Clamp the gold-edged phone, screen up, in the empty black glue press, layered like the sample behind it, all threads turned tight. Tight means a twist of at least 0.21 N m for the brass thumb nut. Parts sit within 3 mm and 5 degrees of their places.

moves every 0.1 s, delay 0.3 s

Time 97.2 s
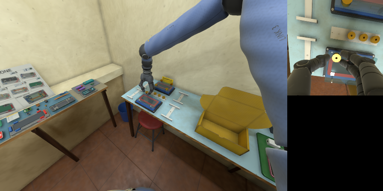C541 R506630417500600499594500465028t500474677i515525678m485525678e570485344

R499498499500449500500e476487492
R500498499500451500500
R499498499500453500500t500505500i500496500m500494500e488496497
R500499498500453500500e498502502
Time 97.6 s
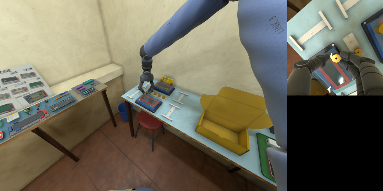C541 R506630416500600500591500542028t500474677i515525678m485525678e560477340

R501499499500454500500t500505500i500496500e501503503
R500499499500468500500t500505500i500496500m500494500
R499499499500486500500t500500499i500496501m500499500
Ri500496501
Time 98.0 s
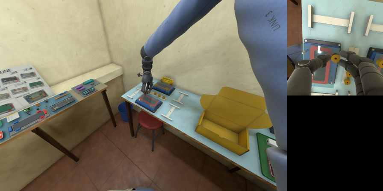C541 R507630416500600500541500591021t500477677i515521678m485520678e557475338

Rt500500499i500495500m500500499
Ri500494499
Rt500499500i500497499
R498498499500501500500t500502499m500496499
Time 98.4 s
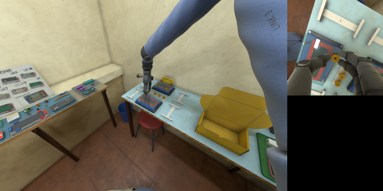C541 R507630416500600500529500596019t500477676i515517679m485519679e556475338

R498499499500516500500t500506498i500496498m500494498
R498499499500538500500i500495498
R499499499500551500500m500493498e529523514
R498499500500554500500i500495498m500493498
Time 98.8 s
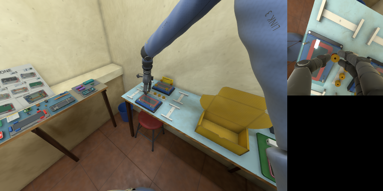C541 R507630416500600500538500592018t500477676i515516678m485519678e558476339

R498498500500554500500t500505499i500494498m500492498
R498499499500554500500
R498499499500554499500
R498499499500553499500
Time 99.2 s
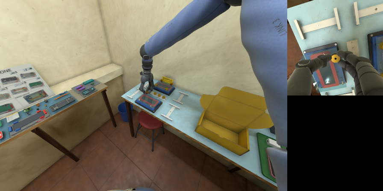C541 R506630416500600500592500538016t500479676i515515678m485519678e569484343

R498499499500551500500m500492497
R498499499500551500500
R498499499500552500500
R497499499500551500500e509522509
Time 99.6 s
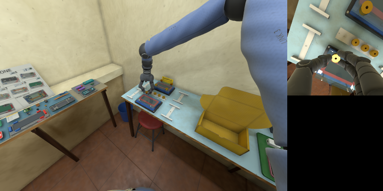C541 R507630417500600500592500460015t500479676i515515678m485519678e578493347

R497499499500551500500
R497499499500551499500
R498499500500551499500
R498499500500550500500e507519506
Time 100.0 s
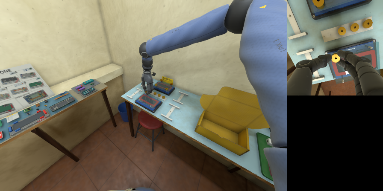C541 R507630417500600500537500407015t500479676i515515678m485518678e584501350

R497499499500549500500
R497499499501549500500
R498499500501550500500
R498499500500549500500e504518505
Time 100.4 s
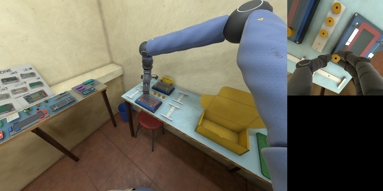C541 R507630417500600500464500407015t500479676i515515678m485518678e588509352

R498499500500549500500
R498499500500550499500
R498499500500549500500
R498499500501549500500e503516504
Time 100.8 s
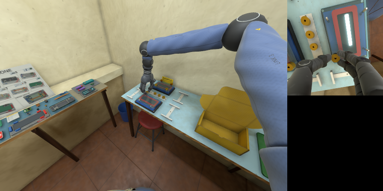C541 R507630416500600500410500457015t500478676i515515678m485517678e592517354

R499499500501550500500i500496498m500495498
R499499500500549500500
R499499500500549500500e501514503
R499499499500548499500
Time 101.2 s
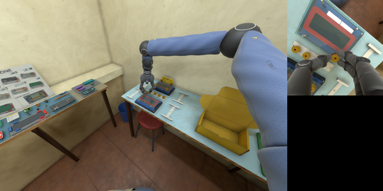C541 R507630416500600500404500529015t500478676i515514678m485517678e594524355

R498499499500546499500e497505502
R498499499500543500500
R499499499501540500500t500505498i500497499m500496499e502507501
R499499499501525500500t500502500i500499500m500498500
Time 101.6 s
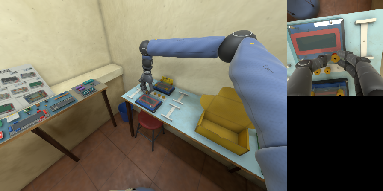C541 R507630416500600499448500585015t500478676i515514677m485517678e595528356

Rt500499500i500501500m500501500e497496500
R499499499500498500500t500498500i500502500m500502500
R499498499500493500500t500496500i500503500m500503500
R500498499500478500500t500496500i500504500m500504500
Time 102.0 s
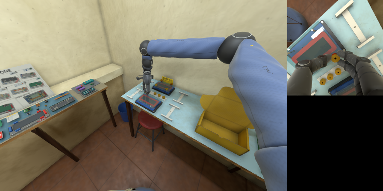C541 R507630416500600500483500599016t500478677i515515678m485518678e595528356

R500499499500461500500e496490499
R499499500500453500500t500500499i500503500
R499498500500452500500t500501500
R500498500500452500500i500504500m500502500e495488498
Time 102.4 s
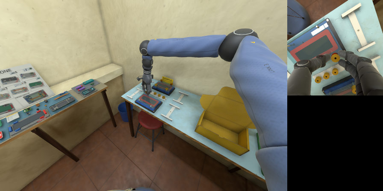C541 R507630416500600500452500588024t500473677i515519678m485522678e594525355

R500498500500451500500i500504500
R499498500500451500500e492486498
R499499500500451500500t500499500i500502500
R499498500500452500500
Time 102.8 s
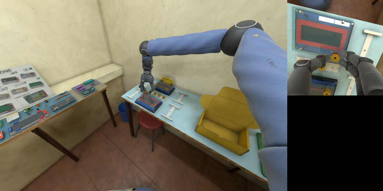C541 R507630416500600500405500532026t500474676i515522678m485524678e593518354

R499499500500452500500i500501500e492486497
R499498500500451500500
R499498500500451500500
R499498500500450500500e490484496
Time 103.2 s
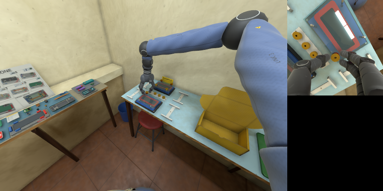C541 R507630417500600500408500460028t500474676i515524678m485524678e590511353

R498499499500449500500
R497498499500449500500e487483496
R498499500500449500500
R499498500500450501500e487484495
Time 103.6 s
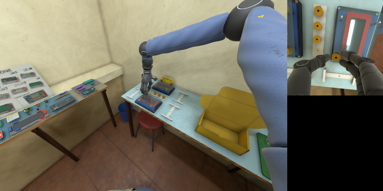C541 R507630417500600500461500408028t500473676i515525678m485524678e585503351

R498499499500450501500
R498498498500449500500
R498498498500448500500
R499499499500447500500e482482493
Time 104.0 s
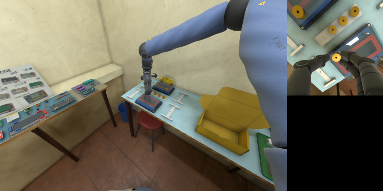C541 R506630417500600500537500407028t500473676i515525678m485524678e580495348

R500498499500447500500
R499498498500447500500
R499499498500447501500
R499499499500447501500e479485492
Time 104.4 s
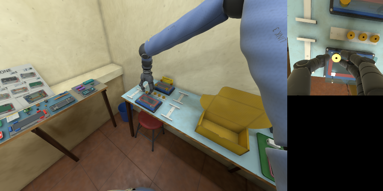C541 R506630417500600500593499462028t500473676i515525678m485524678e571486345

R499499499500447500500
R499498498500447500500
R500498498500448500500t500505500i500495500m500495500
R500498499500451500500e491496498
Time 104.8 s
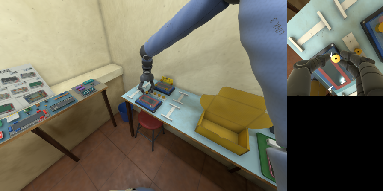C541 R506630416500600500591500541028t500473676i515525678m485524678e562479341

R499498499500453501500i500495500m500495500e500502502
R500499499500467501500t500505500i500495500m500499500e502503502
R500499499500487500500t500499500i500495500m500501500
Rt500500499i500495500m500501500
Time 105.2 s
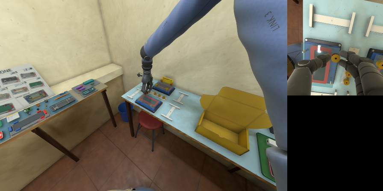C541 R507630416500600500537500593021t500477677i515521678m485521678e557475339

Ri500498500
Rt500505499i500499499m500497499
Rt500508498i500497498m500494498
hold
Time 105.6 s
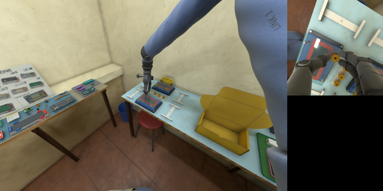C541 R507630416500600500526500596020t500477676i515517678m485521678e557475338

Rm500496499
R499498500500506500500
R498498500500527500500
R498499500500546500500
R499499500500552500500i500496499m500494498e529524515
R498499500500553499500t500507498m500493498
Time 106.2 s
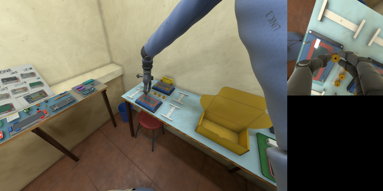C541 R507630416500600500535500594017t500479676i515517678m485520678e560477339

R498499500500554499500i500496499
R498499499501553499500t500507498
R498499499500553500500
R499499500500552500500i500495498
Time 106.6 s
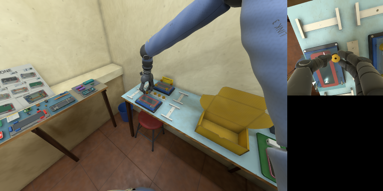C541 R506630416500600500591500541016t500480676i515516678m485520678e571486344

R499499499500551500500
R499499499500551499500e511521508
R498500499500551499500
R498499499500551500500
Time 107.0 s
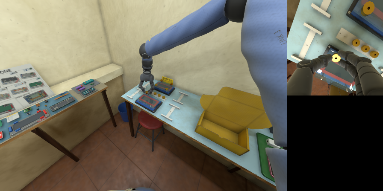C541 R506630417500600500593500463016t500480676i515517678m485520678e580495348

R498499499500551500500e511522508
R498499499500550500500
R498499499500549500500
R498500499500549500500e506519506
